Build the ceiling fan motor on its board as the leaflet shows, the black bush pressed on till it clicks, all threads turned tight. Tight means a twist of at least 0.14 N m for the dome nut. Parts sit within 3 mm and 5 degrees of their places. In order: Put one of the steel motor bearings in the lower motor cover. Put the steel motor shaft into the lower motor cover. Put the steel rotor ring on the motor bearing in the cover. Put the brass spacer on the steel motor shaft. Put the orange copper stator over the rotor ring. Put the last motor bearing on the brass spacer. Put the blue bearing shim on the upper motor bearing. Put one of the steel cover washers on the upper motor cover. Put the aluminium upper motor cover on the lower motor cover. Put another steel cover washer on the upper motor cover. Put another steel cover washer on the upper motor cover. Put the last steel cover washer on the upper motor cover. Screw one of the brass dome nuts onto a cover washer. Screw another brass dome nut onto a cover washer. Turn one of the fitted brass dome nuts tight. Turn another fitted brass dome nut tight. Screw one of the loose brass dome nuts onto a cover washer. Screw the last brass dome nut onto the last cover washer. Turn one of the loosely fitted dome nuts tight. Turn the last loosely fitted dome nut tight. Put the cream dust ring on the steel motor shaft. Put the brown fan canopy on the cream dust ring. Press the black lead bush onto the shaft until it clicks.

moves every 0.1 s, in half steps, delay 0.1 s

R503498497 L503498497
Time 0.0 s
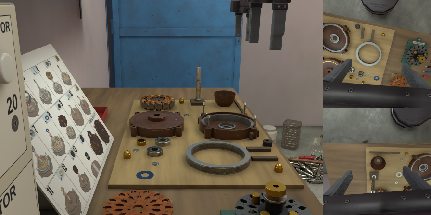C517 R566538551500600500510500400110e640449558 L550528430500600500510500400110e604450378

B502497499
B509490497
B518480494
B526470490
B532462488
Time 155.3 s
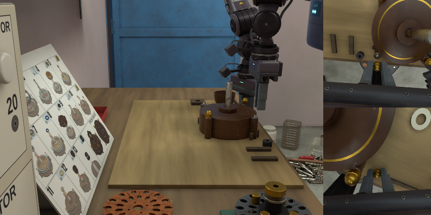C517 R564595513500600500451500587016e550483571 L563575472500600500501500600017e550475407

R496456500500502502500 L486510500
R478442506500510502500 L486514500
R458438512500520500500 L492514500
R438450512500526498500 L498512500
R424468508500532500500 L502512500
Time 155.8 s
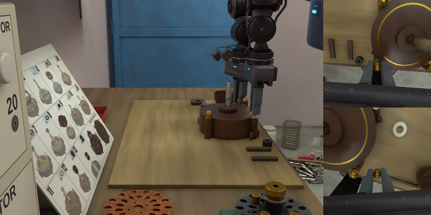C517 R554581515500600500463500593016e556474578 L560578472500600499501501600017e550477407

R424478494500534500500
R430480474500534500500e488492472
R440480456500534500500
R450480448500530502500
R464486458500522502500
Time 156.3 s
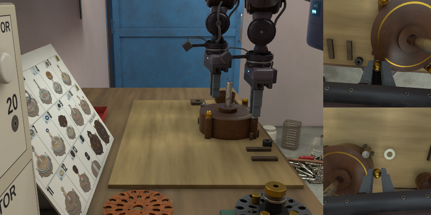C517 R536576507500600500494500600016e553473571 L560579472500600499501501600017e549478408

R478490472500514502500
R490494486
R498498496500502500500
hold
hold
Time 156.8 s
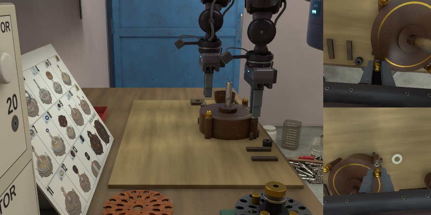C517 R532575503500600500501500600016e551473567 L560579472500600499501501600017e549478408

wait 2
R494506500
R486512500
R488514500
R494512500
R498512500
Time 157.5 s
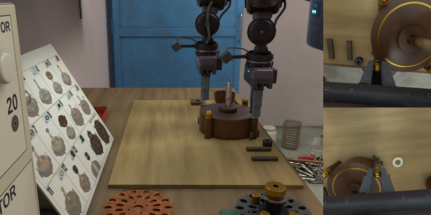C517 R530577503500600500501500600016e550474566 L560579472500600499501501600017e549478408

R502510500
R502506500
hold
hold
R502500500500522500500 L502500502502522500500
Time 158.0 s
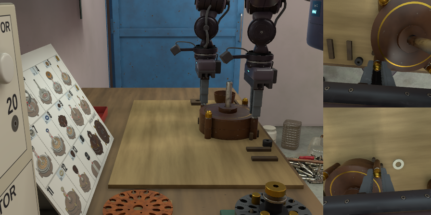C517 R529579503500600500501500600016e550476566 L560579472500600499501501600017e549478408

R502500500500548500500 L502500502502546500500
R502500500500572500500e498514504 L502500502500572500500
R502500500500592500500 L502500500500592500500e502480508
R502500498500600500500 L502500500500598500500
R502500498500600500500 L500500500500600500500
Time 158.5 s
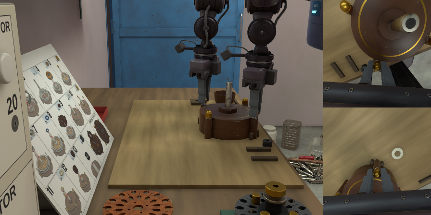C517 R529579503500600500567500575016e549480567 L560579472500600500566500575017e550474409

R502500498500600500500e498512500 L500500500500602500500e504480510
R502500498500602500500e500498500 L500500500500602500500
R502500498500602500500 L500500500500600500500
R502500498500600500500e498502496 L500500498500600500500
R502500498500600500500e498498494 L498500498500602500500
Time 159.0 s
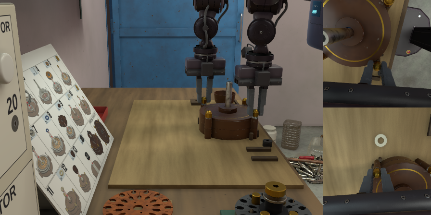C517 R529579503500600500599500487016e549482568 L560579472500600500599500487017e551468412

R502500498500602500500e500502502 L498500498500602500500
R502500498500602500500e500500498 L498500500500600502500
R502500498500598500510 L498500500500598502510
R502500498500580500508e498512500 L498500500500580500508
R500500498500552500500 L498500500500552500500
